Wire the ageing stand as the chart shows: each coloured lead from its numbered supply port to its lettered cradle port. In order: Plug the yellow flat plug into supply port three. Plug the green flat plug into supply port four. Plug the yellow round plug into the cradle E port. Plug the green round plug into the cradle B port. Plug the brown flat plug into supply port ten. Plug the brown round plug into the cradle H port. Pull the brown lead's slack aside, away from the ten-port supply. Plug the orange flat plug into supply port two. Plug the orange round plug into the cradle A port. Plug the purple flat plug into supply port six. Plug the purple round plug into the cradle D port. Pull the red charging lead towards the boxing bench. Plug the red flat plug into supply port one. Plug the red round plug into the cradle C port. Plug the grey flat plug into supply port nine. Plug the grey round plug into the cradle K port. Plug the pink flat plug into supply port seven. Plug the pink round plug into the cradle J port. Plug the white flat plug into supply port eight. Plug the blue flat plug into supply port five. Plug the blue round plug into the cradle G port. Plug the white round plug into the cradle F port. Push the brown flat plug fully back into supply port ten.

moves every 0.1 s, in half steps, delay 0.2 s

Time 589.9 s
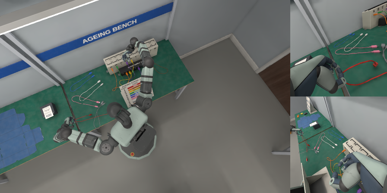C573 R465841442505560420425555536010t514523591i514556591m505537562r492534555e512782408 L338905319539590521548500412000t516469591i517458592m506462553r491464548e368812279

L486576485t500493497i501507496r500500499
L491566489501496502500t500492496i501508495
L495548491t500493497i501507496m500500499
L499524496t500494497i501506496
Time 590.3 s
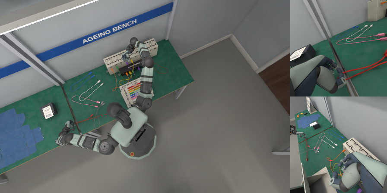C573 R465841442505560420425555536010t514523591i514556591m505537562r492534555e512782408 L333925315538590523552499415000t515469591i516458592m506462553r491464547e369836270

L502508496
Lt499493497
Lt499492496i499507496
L503500500t499491495i499507495
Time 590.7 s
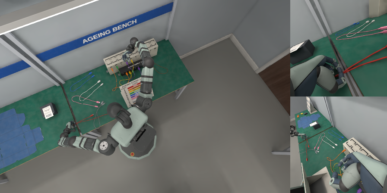C573 R465841442505560420425555536010t514523591i514556591m505537562r492534555e512782408 L333929314537590524553500415000t517469591i519459591m506462552r491464547e371841268

Lt499490495i499508495
Lt500489494i501509493
hold
hold
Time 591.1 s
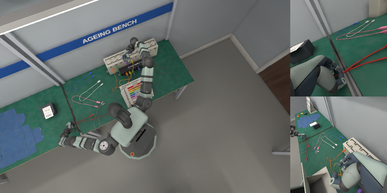C573 R465841442506560420425555536010t514523591i514556591m505537562r492534555e512782408 L333929314537590524553500415000t515469591i516459591m506462552r491464547e371841268

L502498499
hold
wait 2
Lt500490495i501507494m500500501
Lt499500499i499497498m500501504r500501503
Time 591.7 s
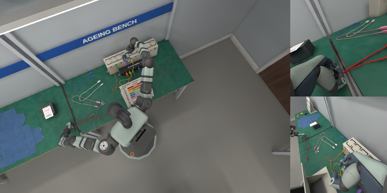C573 R465841442506560420425555536010t514523591i514556591m505537562r492534555e512782408 L333929314537590524553500415000t516469591i517459591m506462552r491464547e370841269

Lt498510501i497483501m500501507r500501504
Lt498515500i497481500m499501509r500503506
Lt498517500i498483501m500502504r500502506
Lt499511500i499491500m500500503r500501504
L503498498t500504500r500500503
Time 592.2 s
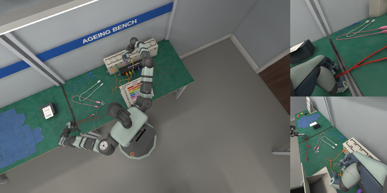C573 R465842442506560420425555536010t514523591i514556591m505537562r492534555e512782408 L333929314537590524553500415017t514482591i514441591m505464561r491467553e370841269

hold
Lt500499500i500499500
hold
L504490499
L507470499
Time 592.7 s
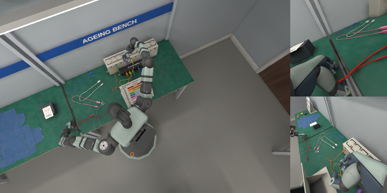C573 R465841442506560420425555536010t514523591i514556591m505537562r492534555e512782408 L333929314537590524553500415023t514485591i514437592m506463562r491467556e371841269

L511454501
L520450502
L525454503
L525462503
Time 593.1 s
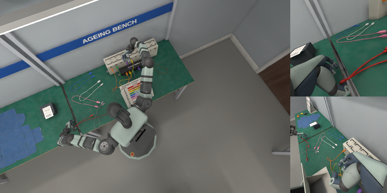C573 R465841442506560420425555536010t514523591i514556591m505537562r492534555e512782408 L335921315537590524554500416022t514485591i514436592m506463562r491467556e368828273

L522474503
L512488499
L503496498
hold
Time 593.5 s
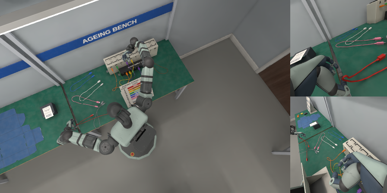C573 R465841442506560420425555536010t514523591i514556591m505537562r492534555e512782408 L339916315537590524554500416023t514485591i514436592m506463562r491467556e367820277

hold
hold
hold
L502500499
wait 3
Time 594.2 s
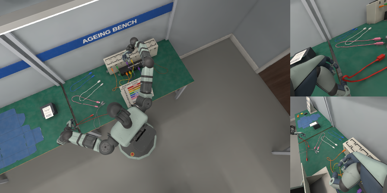C573 R465841442506560420425555536010t514523591i514556591m505537562r492534555e512782408 L339916316537590524554500416023t513485591i514436592m506463562r491467556e367820277

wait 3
L505518503t499503500i499496500
L508538507t499507501i499493501
L508542507t499510505i499490505
L507536505t500512509i500489509
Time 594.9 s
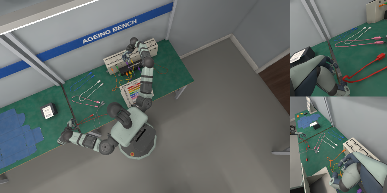C573 R465841442505560420425555536010t514523591i514556591m505537562r492534555e512782408 L340920316537590524553500415027t513488591i513433592m506463562r491467556e368824277

L504520502t500512510i500493509
hold
Lt500501503i500498503
Lt500499501
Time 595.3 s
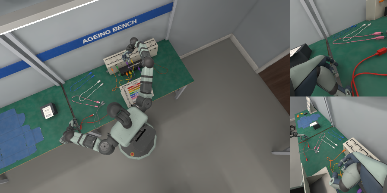C573 R465841442506560420425555536010t514523591i514556591m505537562r492534555e512782408 L341925317537590524553500415045t512501601i513422601m506463562r491467556e369829277

hold
hold
hold
hold
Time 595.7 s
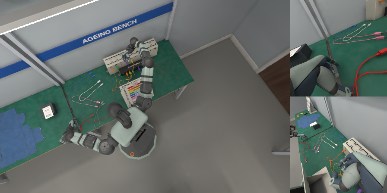C573 R465841442506560420425555536010t514523591i514556591m505537562r492534555e512782408 L341925317537590524553500415046t512501603i512420603m506463562r491467556e369829277

L509492485
L516484475
L516476475
L512470480
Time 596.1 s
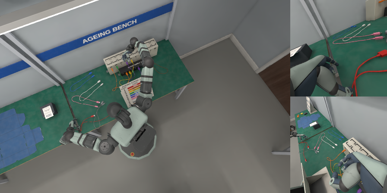C573 R465842442506560420425555536010t514523591i514556591m505537562r492534555e512782408 L342924316537590524554500416046t512501603i512420603m506463562r491467556e368828276

L510468487
L508470491
L505480496
hold
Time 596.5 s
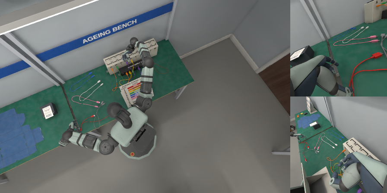C573 R465841442506560420425555536010t514523591i514556591m505537562r492534555e512782408 L344918312537590524554500416046t512501603i512420603m506463562r491467556e367820277

hold
L500500497
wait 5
L507478502500502500500t500497496i500503496
L517458509500504500500t500493492i500507492
